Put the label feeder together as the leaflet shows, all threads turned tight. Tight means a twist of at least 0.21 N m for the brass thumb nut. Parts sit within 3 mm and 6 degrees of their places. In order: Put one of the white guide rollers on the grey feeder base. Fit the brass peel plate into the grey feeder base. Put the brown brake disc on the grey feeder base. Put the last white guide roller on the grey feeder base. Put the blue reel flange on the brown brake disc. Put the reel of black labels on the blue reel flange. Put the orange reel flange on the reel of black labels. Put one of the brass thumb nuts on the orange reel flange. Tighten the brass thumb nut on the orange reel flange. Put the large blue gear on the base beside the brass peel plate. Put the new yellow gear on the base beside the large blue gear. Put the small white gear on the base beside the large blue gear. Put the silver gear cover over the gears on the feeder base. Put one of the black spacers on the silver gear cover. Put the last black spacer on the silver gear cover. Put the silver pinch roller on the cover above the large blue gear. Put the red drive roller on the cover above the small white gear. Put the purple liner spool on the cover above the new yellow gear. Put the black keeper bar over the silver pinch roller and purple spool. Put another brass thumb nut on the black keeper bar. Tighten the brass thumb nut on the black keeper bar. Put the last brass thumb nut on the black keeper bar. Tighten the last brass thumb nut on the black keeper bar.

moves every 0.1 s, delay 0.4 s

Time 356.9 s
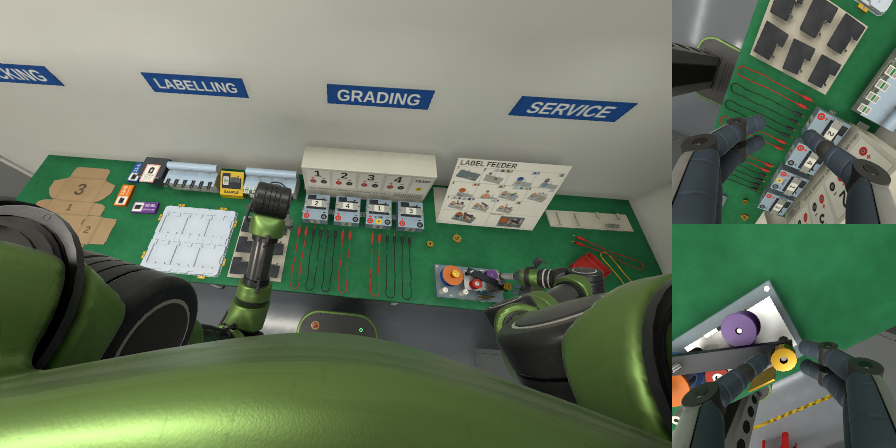C565 R665730291501600500598499479032t500475645i512523646m488524647e607641257 L466675337500600500473500596038t500528645i512473647m488473647e449654244

hold
hold
R499500499500503500500t500506500i500494500m500493500
R498500499500508500500t500504500i500499501m500498500
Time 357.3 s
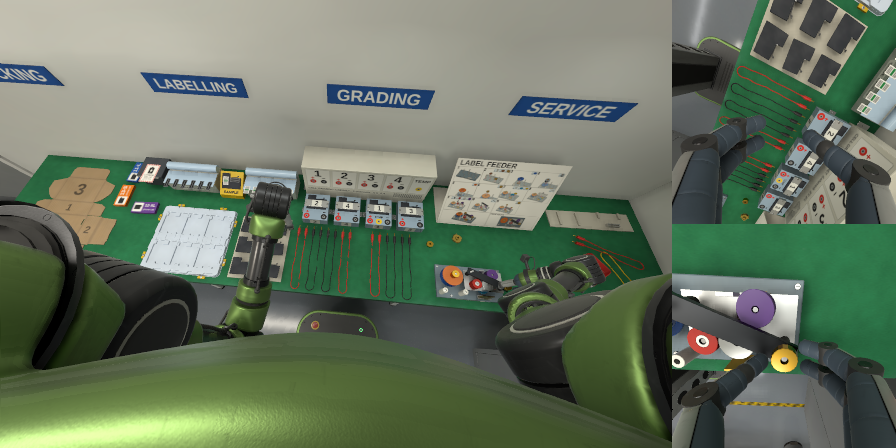C565 R665730291500600500600500504032t500475645i512523646m488524647e611638261 L466675337500600500473500596038t500528645i512473647m488473647e449654243

R498500500500517500500t500507498i500496499m500494498
R498499500500526500500t500503500i500498500m500496500
R499499500500533499500t500502500i500495500m500495500
R500498499500535499500t500498501m500501501
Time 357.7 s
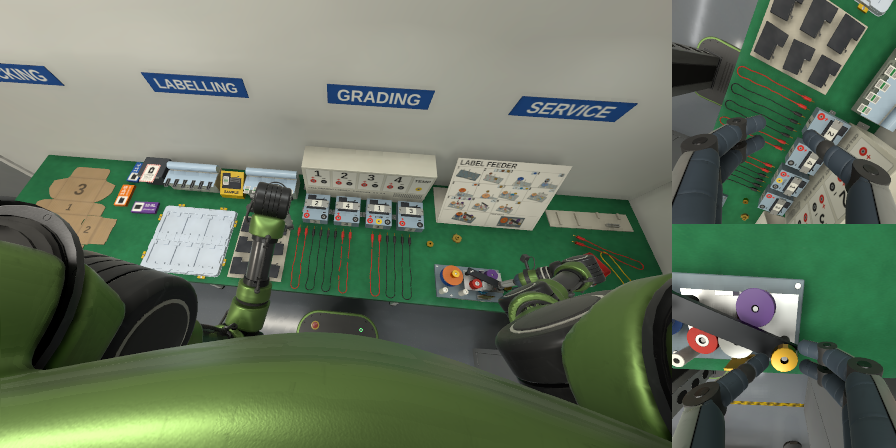C565 R665730291500600500600500499025t500479645i512521647m488520647e611638261 L466675337500600500473500596038t500528645i512473647m488473647e449654244

R499499499500535500500t500505498i500498499m500497498
R499499500501535500500t500514495i500492497m500490496
R499499500501535500500t500518493i500491496m500488495
R500499500501535500500t500515494
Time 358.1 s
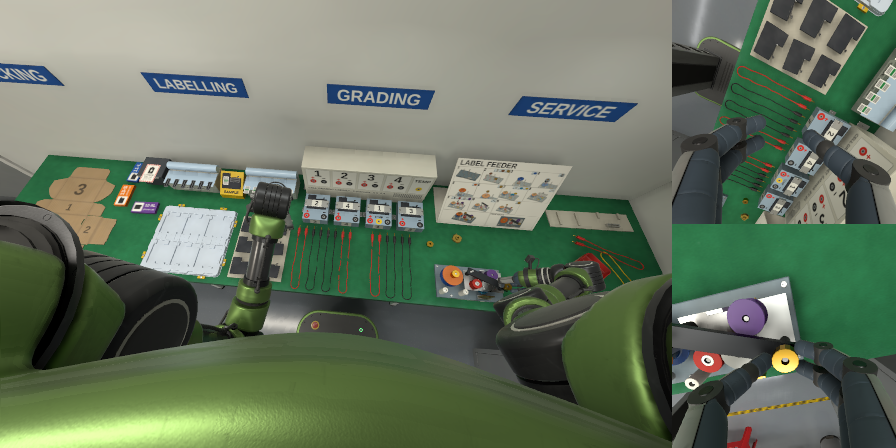C565 R665730291500600500594500467022t500479645i512518647m488518647e607641257 L466675337500600500473500596038t500528645i512473647m488473647e449654244

R500498499500535500500t500516494i500489496m500487496
R500498499500535500500t500518492i500487495m500485495
R500498499500536499500t500520491i500485494m500483494
R500498499500536499500t500521490
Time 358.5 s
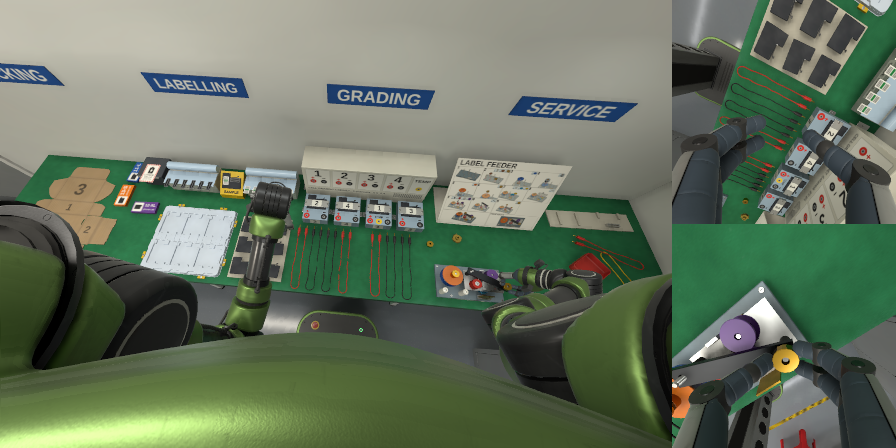C565 R665730292499600500568500427018t500482644i512517646m488517646e601645253 L466675337500600500473500596038t500528645i512473647m488473647e449654244

R500498499500536499500i500485494
R500498499501534499500
R500498499501527499500
R500498499501520499500
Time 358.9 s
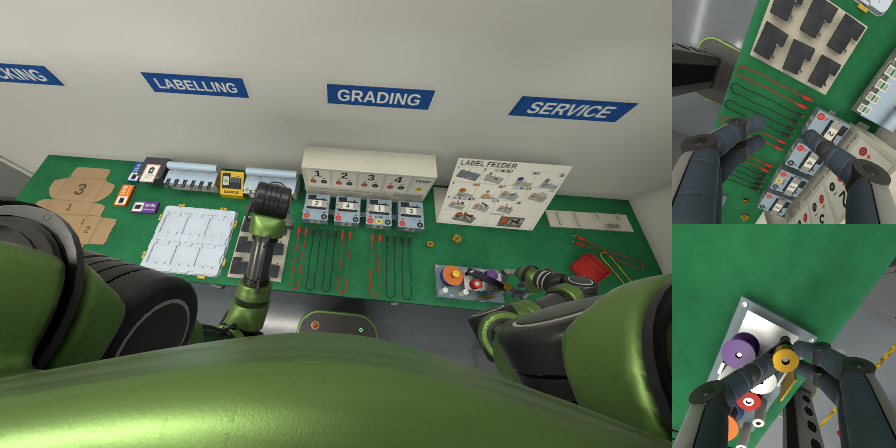C565 R665730292500600499532500405018t500482644i512517646m488517646e593648250 L466675337500600500473500596038t500528645i512473647m488473647e449654244

R499499499500497500500
hold
hold
hold
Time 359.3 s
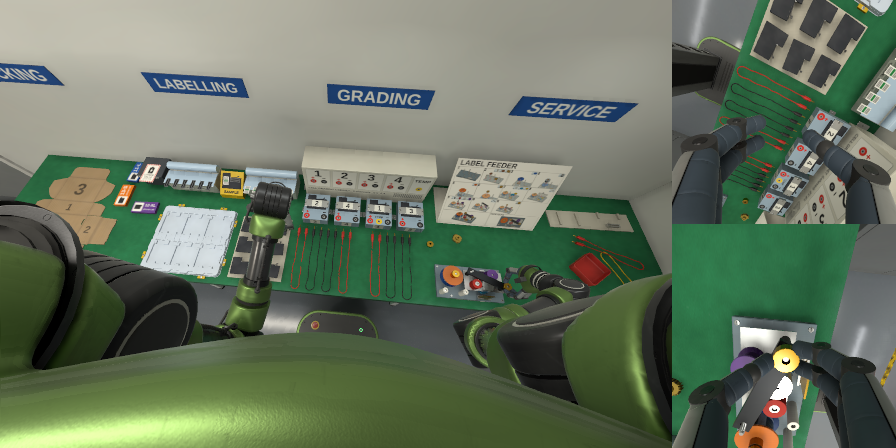C565 R666730292500600500502500400018t500482644i512517646m488517646e587651248 L466675337500600500473500596038t500528645i512473647m488473647e449654244

hold
R499499499500508500500
R499499499500515500500
R499499499500514500500
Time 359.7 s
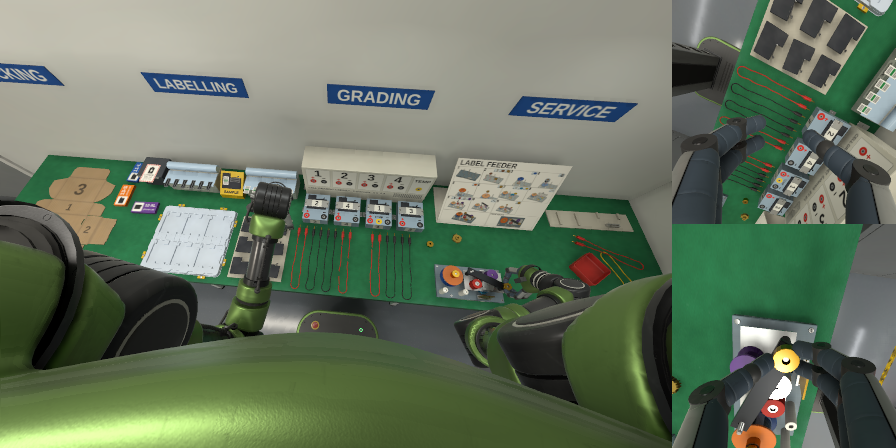C565 R665731292500600500511500401017t500483644i512517646m488517646e588650249 L466675337500600500473500596038t500528645i512473647m488473647e449654244

hold
hold
Rt500520491m500482493
hold
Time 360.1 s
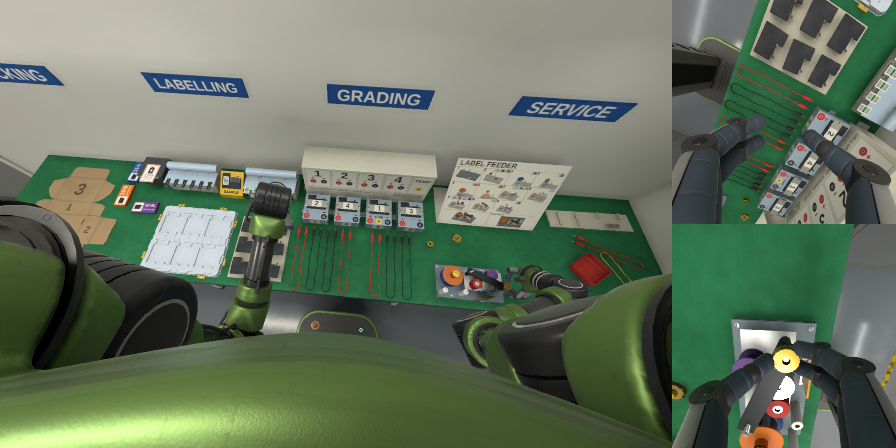C565 R666730292500600500499500400017t500483644i512517646m488518646e587651248 L466675337500600500473500596038t500528645i512473647m488473647e449654244

hold
R497499498501509500500
R497499498501515500500
R497499499500514500500
R497499499500508500500
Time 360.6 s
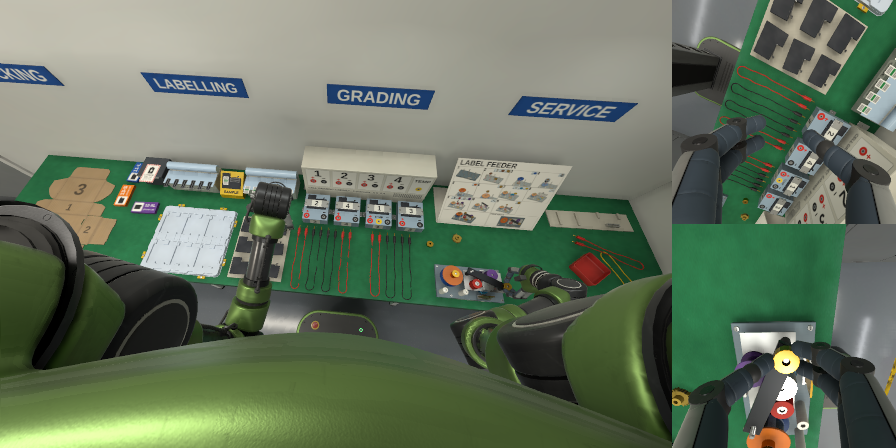C565 R666730292500600499497499400017t500483644i512516645m488518646e586651248 L466675337500600500473500596038t500528645i512473647m488473647e449654244

hold
hold
hold
R496499499500506500500i500488495m500480492
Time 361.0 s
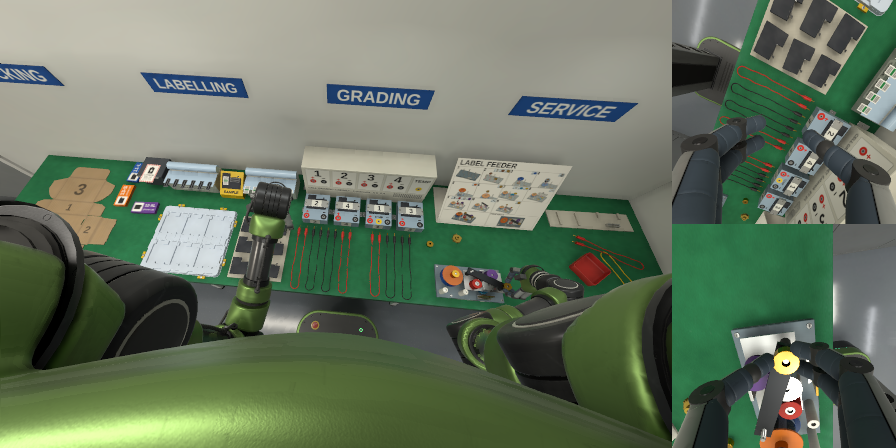C565 R666730292500600500483500401017t500483644i512515645m488518646e584652248 L466675337500600500473500596038t500528645i512473647m488473647e449654244

R496499499500511500500
R496499499500511500500
hold
hold
hold
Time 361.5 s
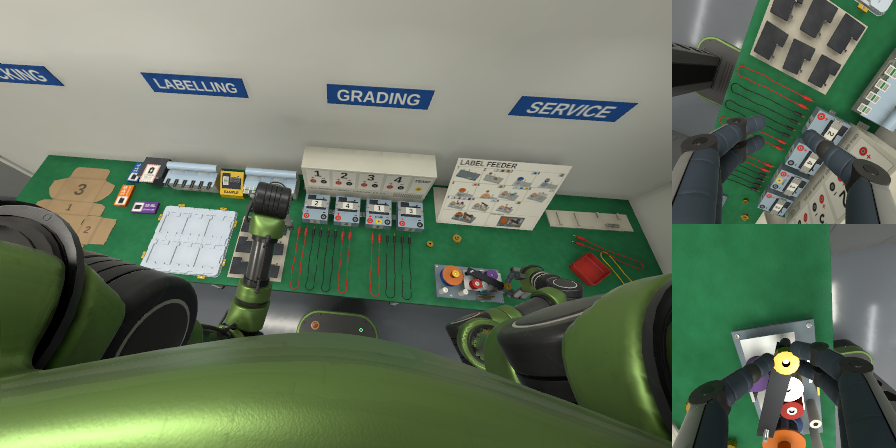C565 R666730292500600500480500402017t500483644i512514645m488518646e582652247 L466675337500600500473500596038t500528645i512473647m488473647e449654244

hold
R497498499t500510496i500494498m500489497
R499498499500500500500t500499500i500499500m500499500
R499496499t500499500i500502500m500501500
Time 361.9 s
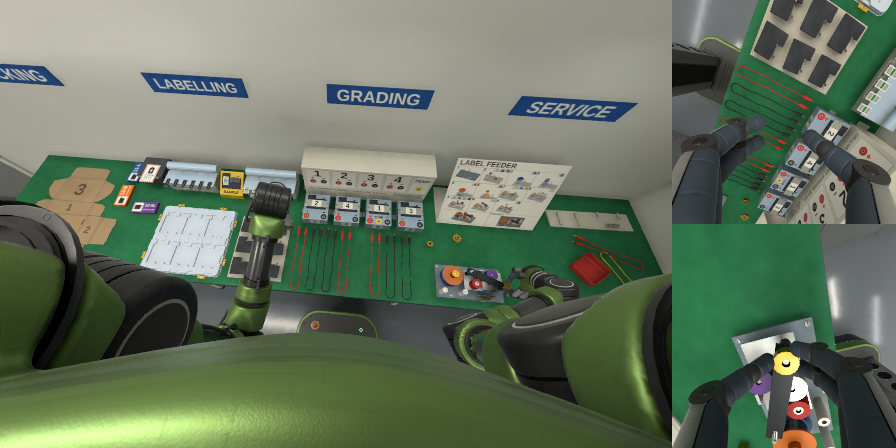C565 R666730292500600500473500404017t500482644i512514645m488519647e582652247 L466675337500600500473500596038t500528645i512473647m488473647e449654244

R498493500t500498500i500503500m500502500
R494483506500499500500t500497500i500504500m500503500
R488474514500498500500t500493500i500508500m500507499
R477475528500496500500i500509501
R467481540500495500500t500495501
R461489548500494500500m500502500
